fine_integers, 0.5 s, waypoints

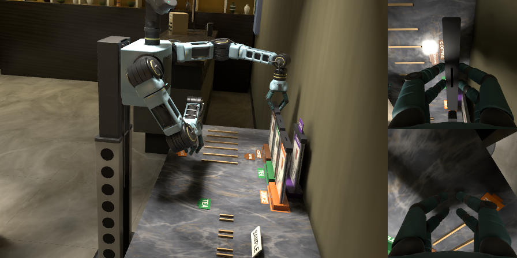R 230 79 66, 0 0 -100, -74 68 0, 14, tips 18 -15 131, 19 15 131, -19 15 131, -19 -15 132. L 604 266 251, 0 -1 -100, 100 0 0, 19, tips 18 17 131, 19 -18 131, -19 -18 131, -19 17 131. Base. Camera 396 -1622 782, -9 94 -34, 99 11 5
22973,7942,6622,-12645,28727,44,1353,1816,-1486,13134,1857,1487,13105,-1857,1509,13125,-1857,-1517,13161,60426,26563,25083,22254,22152,-92,1871,1829,1669,13074,1857,-1822,13056,-1857,-1763,13069,-1857,1734,13079,0,0,0

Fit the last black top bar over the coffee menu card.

22977,7925,6618,-12651,28739,52,1390,1820,-1422,13109,1857,1544,13090,-1857,1548,13103,-1857,-1540,13151,60443,26556,25048,22261,22135,-96,3966,1829,2816,13086,1857,-2881,13071,-1857,-2821,13087,-1857,2786,13098,-3,-6,-1
